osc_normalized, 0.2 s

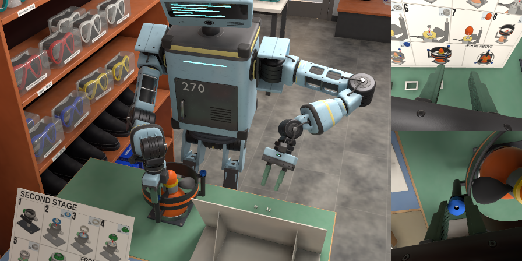R 553 -42 175, 1 0 -100, -100 -5 -1, 24. L 409 327 200, 65 -17 -74, -25 -97 1, 38. Base. Camera 1667 455 1259, -79 -25 -56, -30 96 -1

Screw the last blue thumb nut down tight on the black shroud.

[0.000, 0.001, 0.000, -0.007, 0.003, -0.628, 1.00, 0.000, 0.000, 0.000, 0.000, 0.000, 0.000, 0.31, 0.000, 0.000, 0.000]
